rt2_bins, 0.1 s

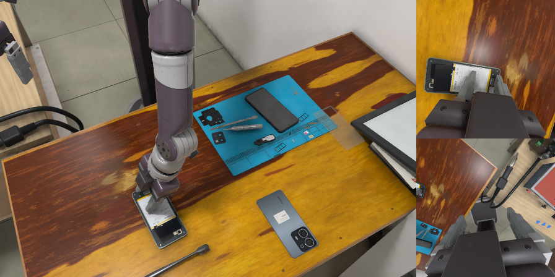R 429 -91 975, 0 0 -100, 0 -100 0, 94. L 518 250 750, 17 -34 -93, -67 -73 15, 44. Camera 837 499 1511, -56 -17 -81, -30 95 1

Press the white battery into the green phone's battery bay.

0 128 128 128 128 128 128 0 128 128 127 128 128 128 136
